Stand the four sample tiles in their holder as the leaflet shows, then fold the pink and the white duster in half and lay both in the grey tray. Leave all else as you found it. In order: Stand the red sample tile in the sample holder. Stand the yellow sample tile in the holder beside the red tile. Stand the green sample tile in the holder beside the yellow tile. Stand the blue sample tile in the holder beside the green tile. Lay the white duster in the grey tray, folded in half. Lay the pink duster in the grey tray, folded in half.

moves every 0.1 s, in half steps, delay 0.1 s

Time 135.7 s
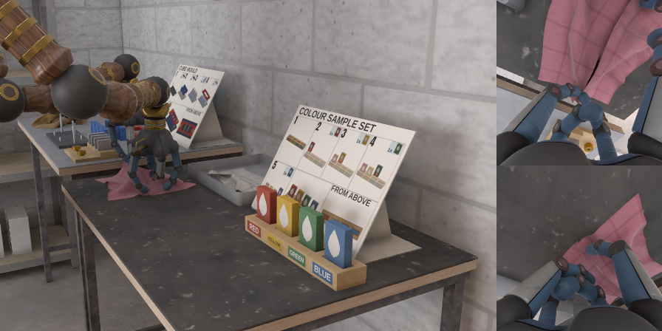C515 R430617631494599511456487589000t500525641i531500679m500477598r468500679e412534522 L405606673500600500520500402094t500639661i509500677m500526613r489500678e344548589

Rt500506491i501500500
Rt500506492r503500500
hold
hold
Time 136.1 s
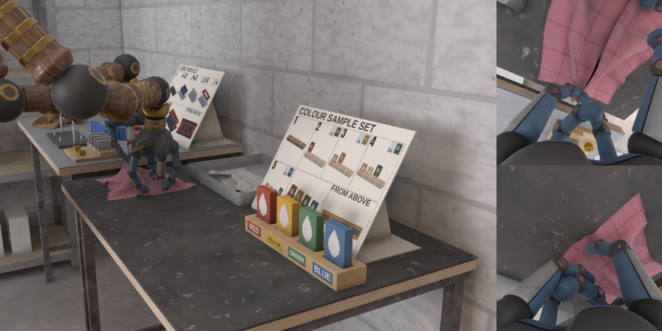C515 R430617631494599511456487589000t500524641i532500679m500477598r473500679e412534522 L405606673500600500520500402094t500639661i509500677m500526613r489500678e344548589

Rt500506490
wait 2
Rt500506490
Rt500506491
hold
Rt500506492
Rr500501500
Rr498500500
Rt500506490r496500500
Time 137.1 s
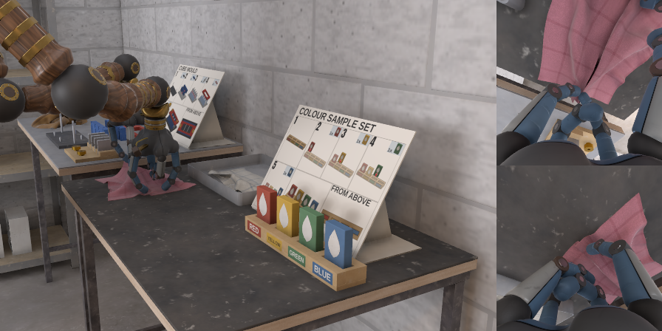C515 R430617631494599511456487589000t500525641i532500679m500477599r473501679e412534522 L405606673500600500520500402094t500639661i509500677m500526613r489500678e344548589

Rr494500500
Rr493500501
Rt500506490r493500502
Rt500506491
Rr499500502
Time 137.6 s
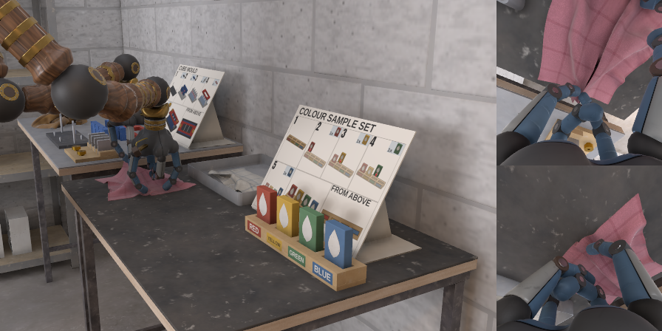C515 R430617631494599511456487589000t500525641i532500678m500476598r468501679e412534522 L405606673500600500520500402094t500639661i509500677m500526613r489500678e344548589

Rt500506492r503500501
Rr506500500
Rr506500500
Rt500506490
Rr504499499
R496502498500500500500r502499498
R496502498502500496500t500506490r498499499
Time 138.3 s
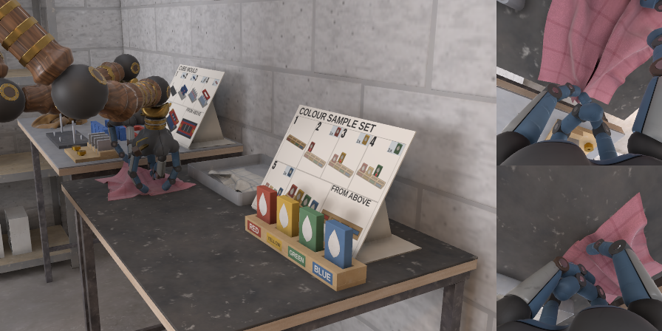C515 R430617631494599512456487589000t500525641i532500678m500477599r473501680e413534522 L405606673500600500520500402094t500639661i509500677m500526613r489500678e344548589

R498502498506500492500t500506491r494499500
R500502500507502488500r496500500
R504502504505502488500t500506492
R514504509503500490500
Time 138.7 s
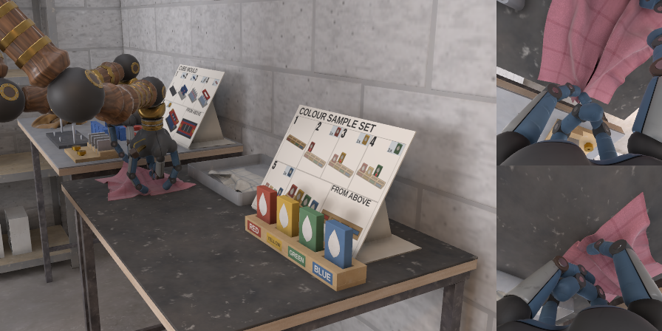C515 R430617631499599515456487589000t500525641i532500678m500476597r470500679e411536519 L405606673500600500520500402094t500639661i509500677m500526613r489500678e344548589

R527506515
R535508518t500506490e515484519
R537508516502502498500t500506491e517484521
R533508514500500500500
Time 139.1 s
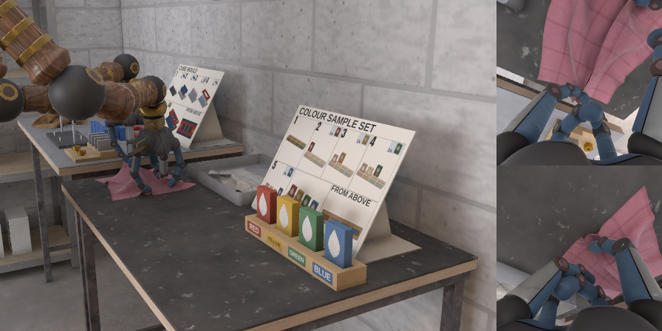C515 R434616634502599516455487588000t500525641i539501680m500477599r470500678e413534522 L405606673500600500520500402094t500639661i509500677m500526613r489500678e344548589

R520508509498500502500t500506490
R510504505496500506500
R500500502496498508500t500506491
R494500498t500506492
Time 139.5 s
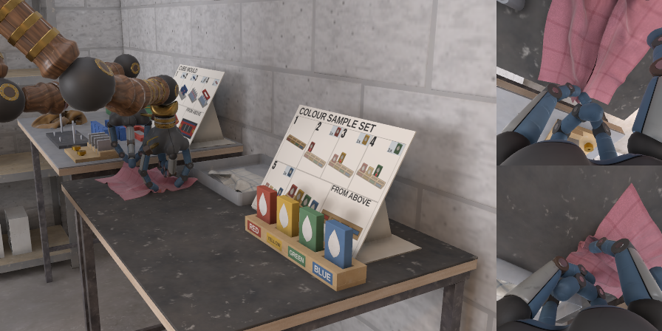C515 R439617636497599513455487589000t500525641i535501679m500476598r470500678e416531527 L405606673500600500520500402094t500639661i509500677m500526613r489500678e344548589

R492498496500500502500
hold
Rt500506490
R498500498
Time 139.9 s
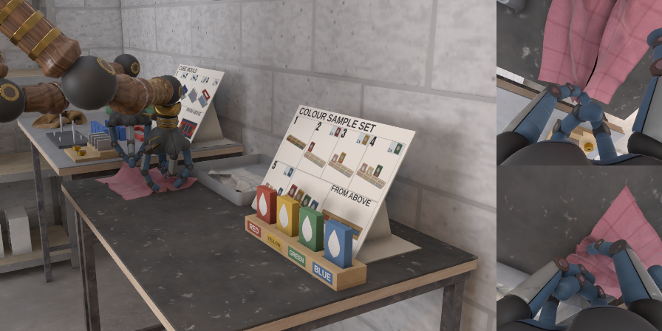C515 R438617636494599512456486589000t500525641i532500679m500477599r470500678e416531527 L405606673500600500520500402094t500639661i509500677m500526613r489500678e344548589

hold
Rt500506490
Rt500506491
hold
Rt500506492
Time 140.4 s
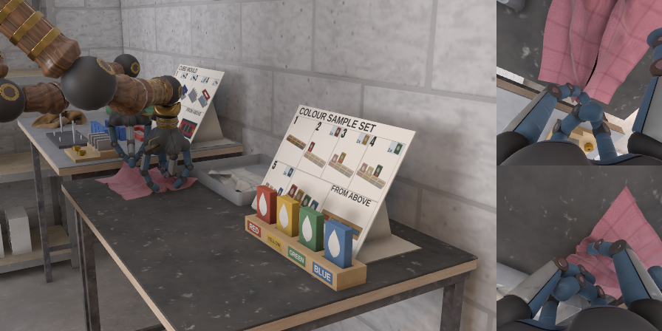C515 R438617635494599512456486589000t500525641i532500679m500476597r470500678e416531527 L405606673500600500520500402094t500639661i509500677m500526613r489500678e344548589

Ri494500500r506500500
hold
Rt500506490i494499500r506500500
Rt500506491i494499500r506500500
Rt500506491i494500500r506500500
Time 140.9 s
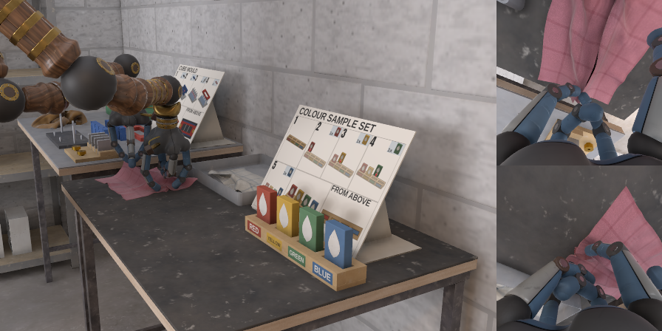C515 R438617635494599512456486589000t500525641i527500679m500477599r475500679e416531527 L405606673500600500520500402094t500639661i509500677m500526613r489500678e344548589

Rt500506490i494500500r506500500
Rt500506490i494500500r506500500
Rt500506491i494500500r506500500
R500500500t500506492r507500499
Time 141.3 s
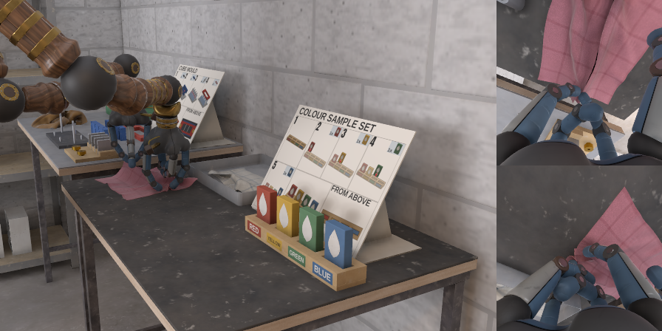C515 R438617635494599512456486589000t500525641i523500680m500476598r482500679e416531527 L405606673500600500520500402094t500639661i509500677m500526613r489500678e344548589

Ri493500498r508500497
Ri492499497r509500496
Rt500506491i492499497r509500496
Ri492500497
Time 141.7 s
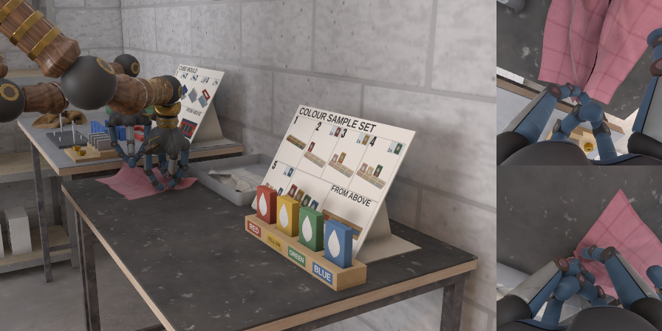C515 R438617635494599512456486589000t500525642i517500679m500477599r491500677e416531527 L405606673500600500520500402094t500639661i509500677m500526613r489500678e344548589

Ri492500497
Rt500506490i491500496r503500498
Ri491500496
Ri490500495
Rt500505491
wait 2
R498494498t500506490
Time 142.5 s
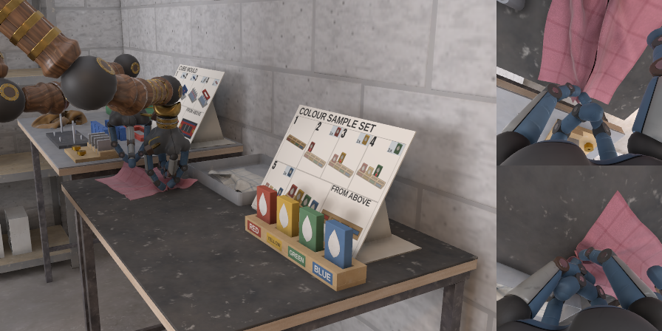C515 R438617635494599512456486589000t500525640i512500679m500477598r493500676e416531527 L405606673500600500520500402094t500639661i509500677m500526613r489500678e344548589

R494488494498500498500
R487480491496500498500t500506491
R481472485496500498500
R477466479494500496500
